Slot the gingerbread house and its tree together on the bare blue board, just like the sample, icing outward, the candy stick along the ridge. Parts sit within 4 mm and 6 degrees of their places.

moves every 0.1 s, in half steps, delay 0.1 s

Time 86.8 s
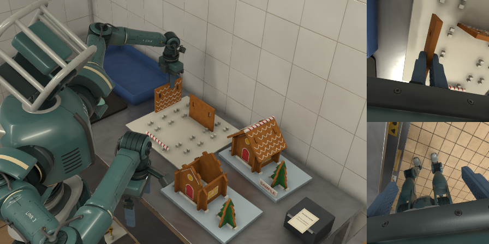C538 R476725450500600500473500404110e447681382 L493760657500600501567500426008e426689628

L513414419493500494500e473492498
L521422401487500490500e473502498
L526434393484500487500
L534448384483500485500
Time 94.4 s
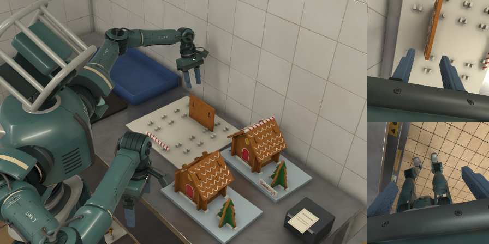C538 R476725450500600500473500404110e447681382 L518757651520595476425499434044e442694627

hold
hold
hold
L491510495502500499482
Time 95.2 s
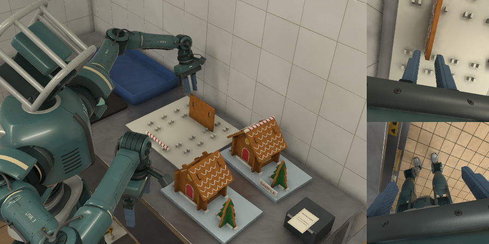C538 R476725450500600500473500404110e447681382 L515765651521595477424501435026e441694627

L499540498
L500536500
L498536501
L499538503
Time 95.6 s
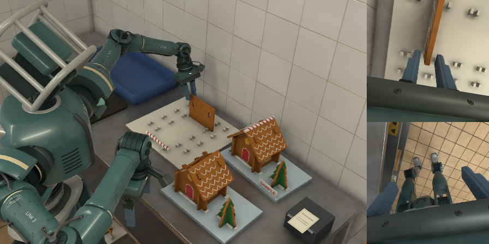C538 R476725450500600500473500404110e447681382 L515773651521595477425501434026e443695627

L500538500
L500536500
L500536500
L500532500
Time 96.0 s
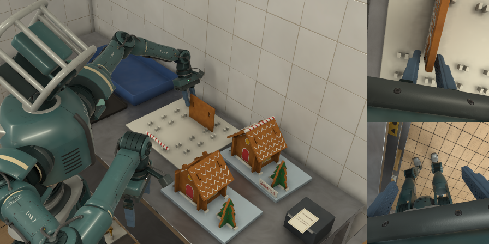C538 R476725450500600500473500404110e447681382 L515781651521595477425501434026e446697626

L500528500
L500516500
L500506500
hold
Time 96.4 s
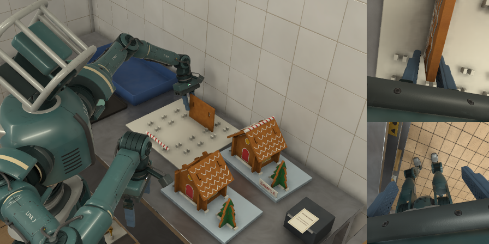C538 R476725450500600500473500404110e447681382 L515786651521595477425501434026e449699625

hold
L500500500500500500481
hold
hold
hold
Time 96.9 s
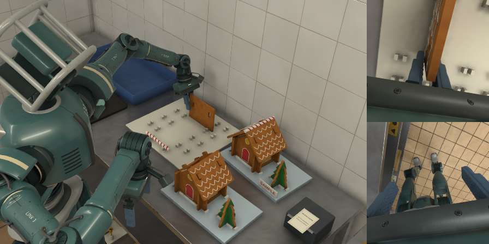C538 R476725450500600500473500404110e447681382 L515786651521595477425501434010e449699625

hold
hold
L500500500500500500497
L500500500500500500504
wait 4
L500490500
L500478500
L500464500
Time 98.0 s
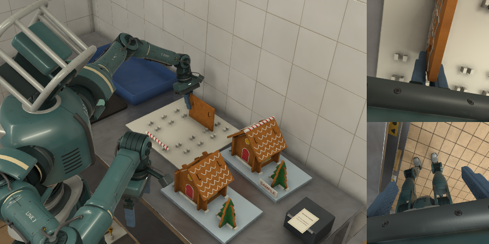C538 R476725450500600500473500404110e447681382 L515785651521595477425501434008e449698625

L501452497
L506434487501496497500
L511418474503490497500e445478509
L517404455508478493500e430476508
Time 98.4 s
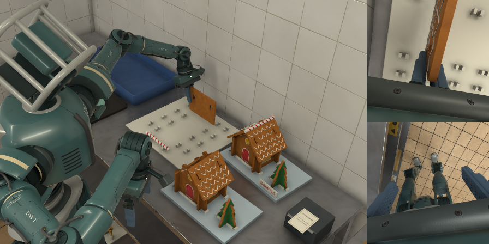C538 R476725450500600500473500404110e447681382 L516773649522595479426502433008e444695627

L521402438511468489500
L524404426513462489500
L528410418513460489500
L527418412513460490500
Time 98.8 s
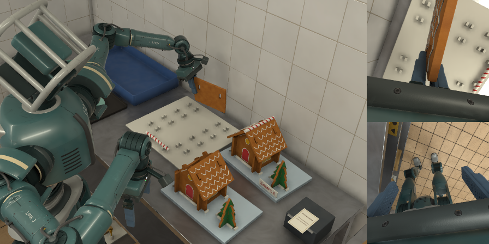C538 R476725450500600500473500404110e447681382 L520753636533594494445514418008e430689628

L526424408516460492500e506496500
L524432402516460492500
L524438398517460493500
L517450396517460495500
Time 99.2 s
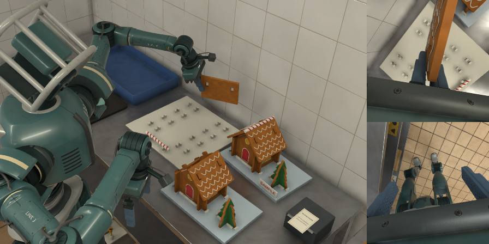C538 R476725450500600500473500404110e447681382 L526735613537591519475530408008e435689627

L507458392518460497500
L488468393518460497500
L472478401517462500500
L469488433513474499500
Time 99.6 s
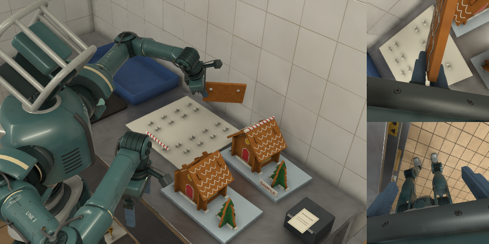C538 R476725450500600500473500404110e447681382 L526729593532587539500541409008e453696624

Re501500502 L476496466507486502500e535504484
L479500485503492503500e513484495
Re498496501 L480500488503492501500e506474498
Re498498501 L481502484503492501500e506470498
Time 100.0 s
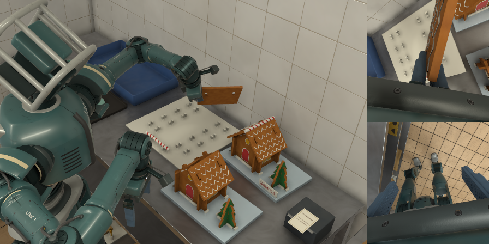C538 R476725450500600500474500404110e447680382 L520728585526585547509546412008e464697620

Re500502500 L481498486503492501500e505466496
L480496487503492501500e504464494
L480500487503492501500e506466493
L481498486504492500500e510470492
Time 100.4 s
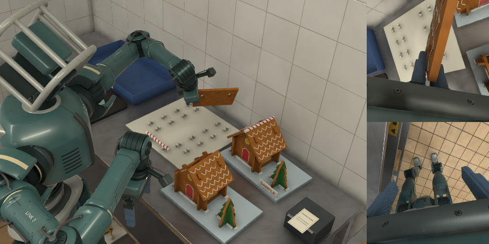C538 R476725450500600500473500404110e447680382 L516728582523584550514548413008e465690619

L481498486504494500500e508470493
L473502481504490500500e514468486
L445512459510478503500e534440467
L421528437515466505500e565426436
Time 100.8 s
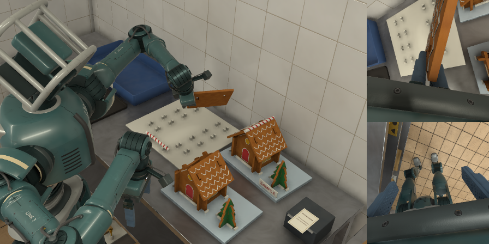C538 R476725450500600500473500404110e447680382 L509729577517582555522552417008e469681615

L422544423520460507500e592436406
L436560414519458510500e606464383
L455572408517458510500e608494369
L470578407514460509500e593520371
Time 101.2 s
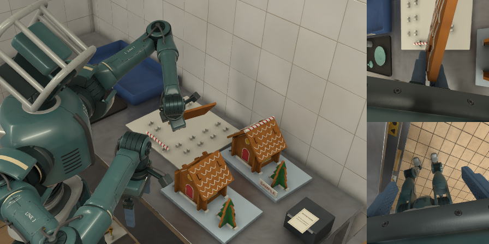C538 R476725450500600500473500404110e447680382 L497738562498574567539563432008e484672598

L482578410510466509500
L491572418507474508500
L500560435504486505500
L509550451501494502500
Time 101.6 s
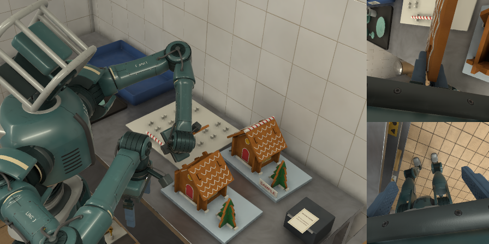C538 R476725450500600500473500404110e447680382 L493753544478567570548571448008e500679573

L516540464
L519534473
L518528480500500500500
L514520486
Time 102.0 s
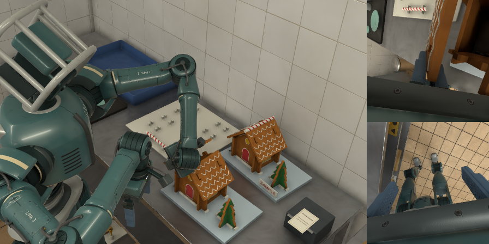C538 R476725450500600500473500404110e447680382 L497762537476567570548571449008e504685563

L508510493
hold
hold
hold
L499502498
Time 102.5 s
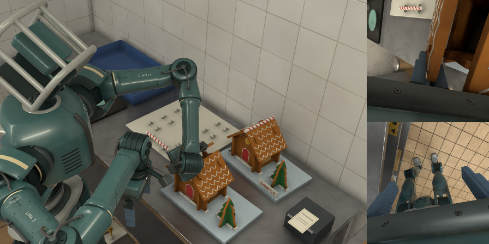C538 R476725450500600500473500404110e447680382 L498764536476567570548571449008e505688561

L500504496
L502508493501500497500
L503508492
L503508492
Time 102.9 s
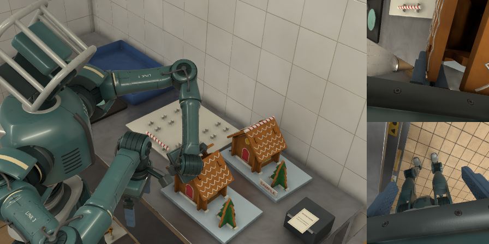C538 R476725450500600500473500404110e447680382 L498765535477567570549571449008e505688560

L506508493
L506508493
L505506496
L505506496500502500500
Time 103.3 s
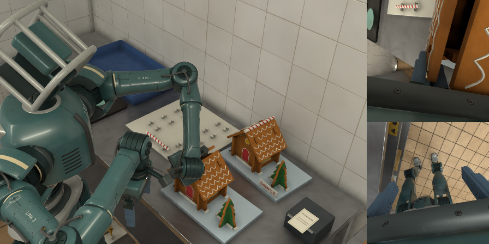C538 R476725450500600500473500404110e447680382 L499767534477567570549571449008e505689558

L505506496
L503506497
L501504497
L501502497
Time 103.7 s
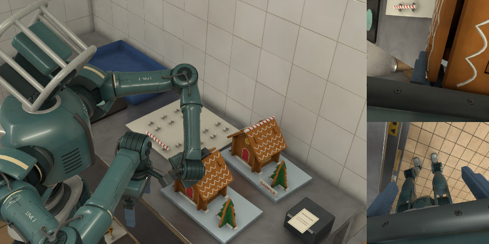C538 R476725450500600500473500404110e447680382 L500768533477567571549571449008e505690557

hold
hold
L500500500500500500510
L500500500500500500509
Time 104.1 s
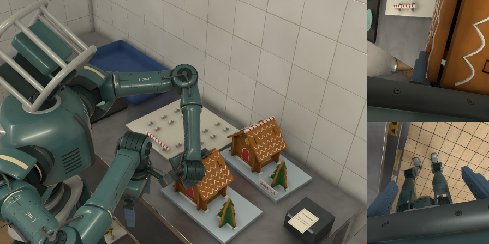C538 R476725450500600500473500404110e447680382 L500768533477567571549571449008e505691556

hold
hold
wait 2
L492498490
L485494478
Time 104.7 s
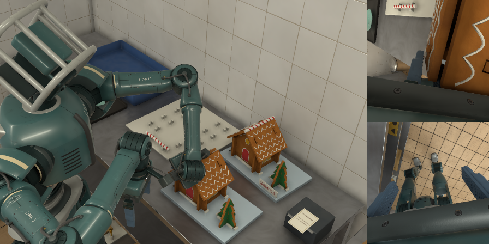C538 R476725450500600500473500404110e447680382 L500768533477567571549571449017e505691556

L475488465
L465484460498496501500
L448472467495488498500
L432456480490478495527
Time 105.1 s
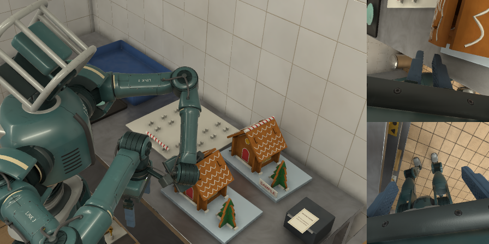C538 R476725450500600500473500404110e447680382 L494765525476568569550570449017e506690552

L427446505484466493500
L431444532481456490500
L446450558480452488500
L463460579481450486500
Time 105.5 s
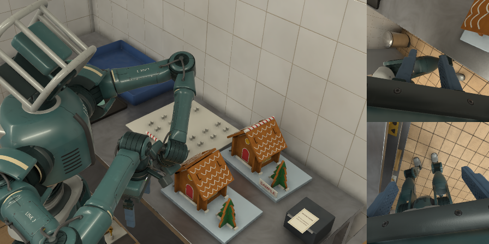C538 R476725450500600500473500404110e447680382 L480754528465577553566560456043e503683564

L481474594483450485500
L497486602483448483500
L508496607484448481500
L512504607487448477500
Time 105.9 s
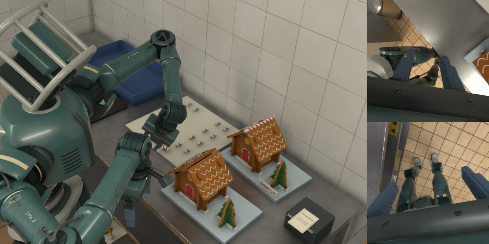C538 R476725450500600500473500404110e447680382 L477749548460588527586546477044e487681599

L512512607490448476500
L512518607492448475500
L508526607495450476500
L502532609497450475500e335566529
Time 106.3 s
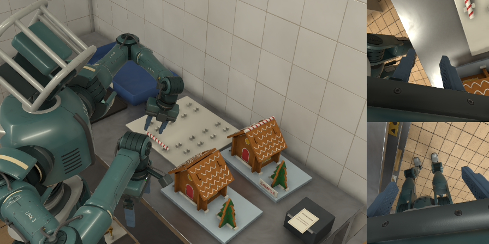C538 R476725450500600500473500404110e447680382 L479752570470595506595529509044e453698624

L493542608500448474500e341542507
L488550606505448474500
L486562596507450474500
L482568585508452476500
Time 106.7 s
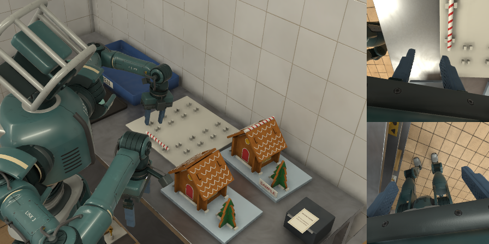C538 R476725450500600500473500404110e447680382 L477762592488599497589512544044e420709627

L483570565506464483500e419520474
L485564545505476490500e450516481
L492550524504488494500e477510490
L497534510
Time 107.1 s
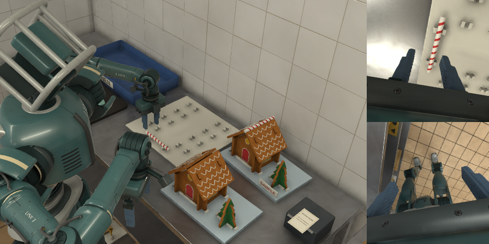C538 R476725450500600500473500404110e447680382 L474776604500600499577501564044e402713622

L499518503
hold
hold
hold
L506510504500500500486
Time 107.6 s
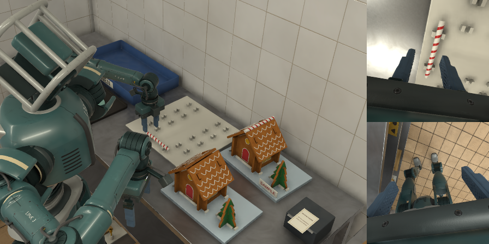C538 R476725450500600500473500404110e447680382 L473779605500600500576500565044e401713621

L512524508
L515538511
L516548513500498500500e521510505
L510548509
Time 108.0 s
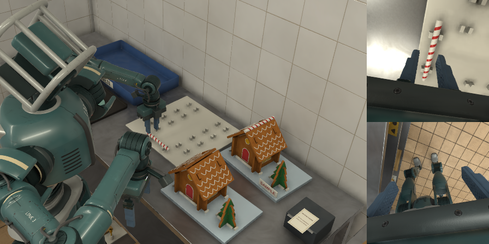C538 R476725450500600500473500404110e447680382 L475784606500600500576500565030e403713622

L506544504
L503536501
L500528500
hold
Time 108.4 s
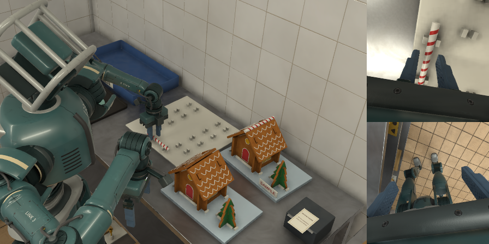C538 R476725450500600500473500404110e447680382 L477793608500600500576500565030e407715623

L500504500
L500500500
L500500500500500500480
hold
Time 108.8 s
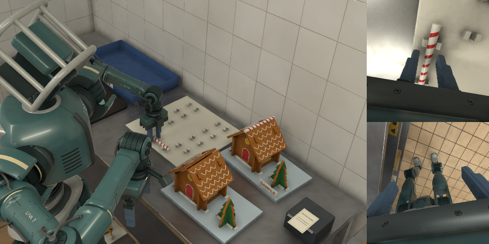C538 R476725450500600500473500404110e447680382 L477795608500600500576500565030e408715623

hold
hold
hold
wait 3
L500490500
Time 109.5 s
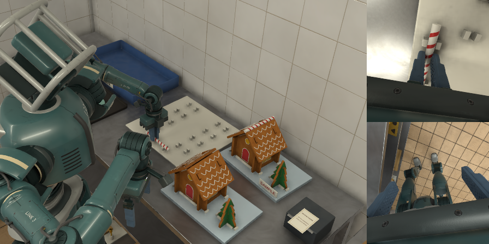C538 R476725450500600500473500404110e447680382 L477795608500600500576500565012e408715623

L500478500
L502468499e490500497
L501458497500502500500e492500497
L507440491500508500500e494494500
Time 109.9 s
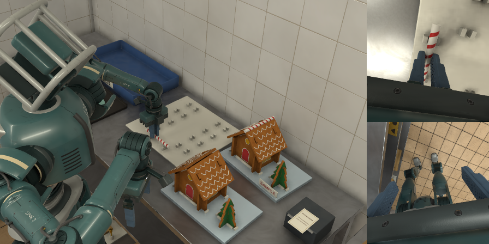C538 R476725450500600500473500404110e447680382 L477790608500600500576500565012e407715623

L512424482500518500500e504488505
L524408467500532500500e523486510
L531402453500544500500e546482514
L539404441500550500500e565482517
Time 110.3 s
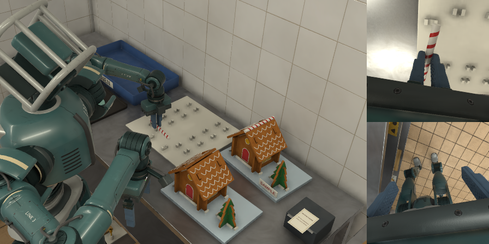C538 R476725450500600500473500404110e447680382 L481773602500600500586500551012e408713624

L545410435500552500500e582482517
L549416429500552500500e598480513
L550420426501550502500
L555428422498550501500
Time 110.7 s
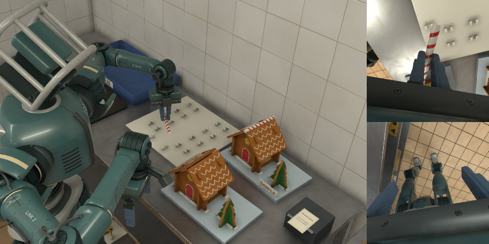C538 R476725450500600500473500404110e447680382 L492751586500600501599500512012e430707627

L559434416498552501500
L562442411500552500500
L563450409500550500500
L566462405498550501500
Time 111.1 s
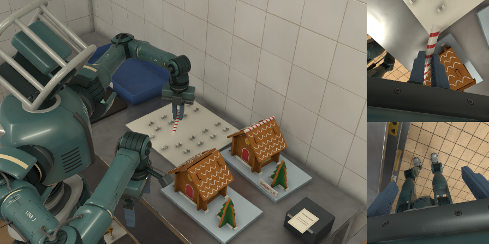C538 R476725450500600500473500404110e447680382 L503740570500600501598500478012e449698625

L568474404498550501500
L568492404499550498500
L567510407499548498500
L556536420499544498500
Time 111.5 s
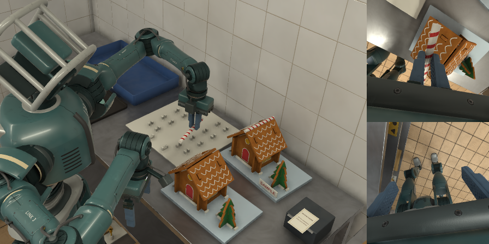C538 R476725450500600500473500404110e447680382 L517736550499600500583501444012e473686613

L546552437499536498500e556498446
L530556460497522499500e534504465
L518550480497510499500
L508538493
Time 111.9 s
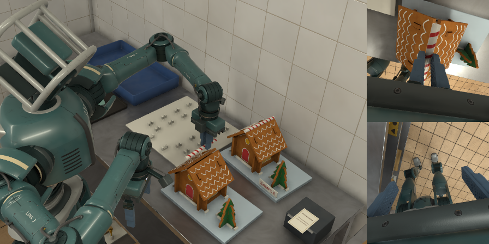C538 R476725450500600500473500404110e447680382 L526746538499600500569501427012e486685601

L504528499
L500516500500500500500
hold
hold
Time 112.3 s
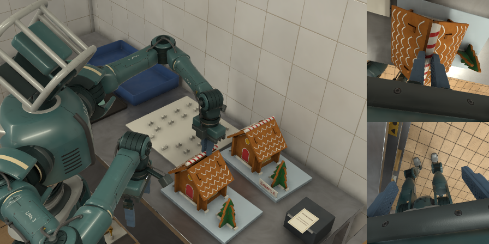C538 R476725450500600500473500404110e447680382 L526750537500600500568500427012e487687600

hold
L501502502
L499504503
L499508503
L499510503
L499510503502500499500
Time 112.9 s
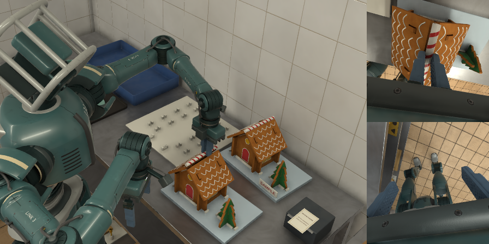C538 R476725450500600500473500404110e447680382 L526752537500600500568500427012e487687600

L500508500
L500508500
L500506500
L500504500
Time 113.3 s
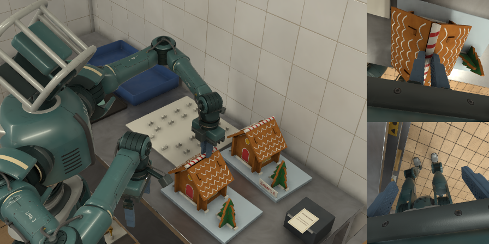C538 R476725450500600500473500404110e447680382 L526754538500600501568501427012e487688600

L500504500
hold
hold
L500502500500500500510
hold
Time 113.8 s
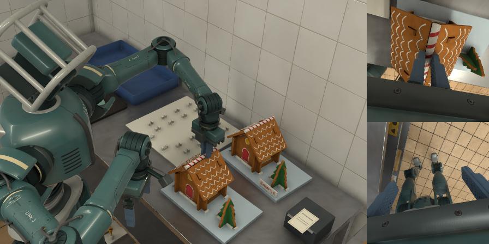C538 R476725450500600500473500404110e447680382 L526754538500600501568500427012e487688600

hold
hold
hold
hold
L500486500
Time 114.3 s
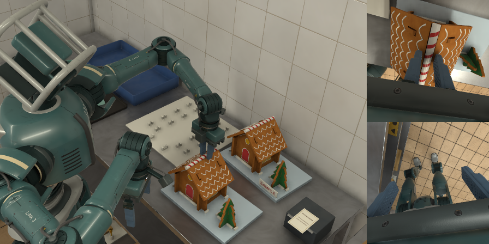C538 R476725450500600500473500404110e447680382 L526754538500600501568500427022e487688600

L500474500498500501522
L500460500
L500448500501500502500
L499432498
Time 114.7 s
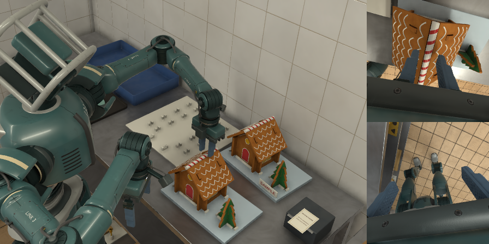C538 R476725450500600500473500404110e447680382 L526748538500600500568500427040e486686601

L496422495
L484428487e496468495
L475442480
L474464478
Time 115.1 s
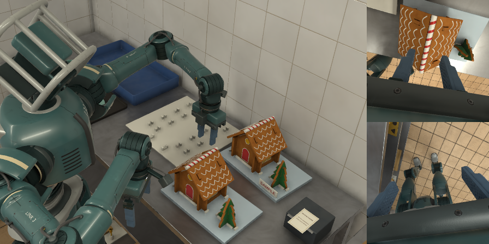C538 R476725450500600500473500404110e447681382 L524733536499600500568501427044e486680600

L480480482
L490492491
hold
L500500500
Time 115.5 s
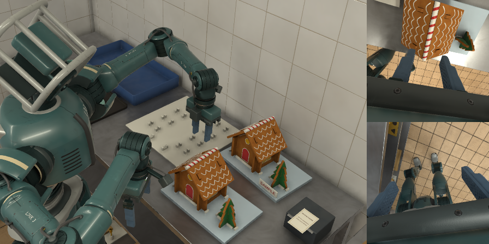C538 R476725450500600500473500404110e447680382 L520729533499600500568501427044e486679599

hold
hold
hold
hold
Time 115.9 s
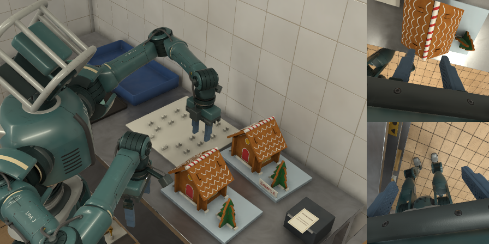C538 R476725450500600500473500404110e447680382 L520729533499600500568501427044e486679599

hold
hold
hold
hold
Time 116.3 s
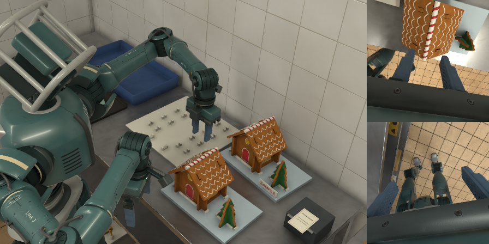C538 R476725450500600500473500404110e447680382 L520729533499600500568501427044e486679599

done
